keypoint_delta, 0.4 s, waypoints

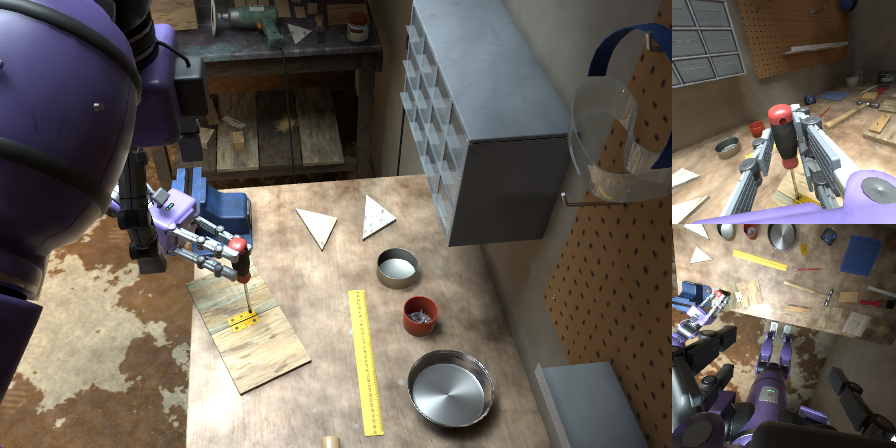R -160 416 408, 1 100 0, 12 0 -99, 128. L -178 856 731, 88 14 -46, -45 -5 -89, 31. Camera 1042, 0 73 69, 100 0 0

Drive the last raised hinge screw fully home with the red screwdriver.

R500502500499499500498499499 L488500487531501561497498509
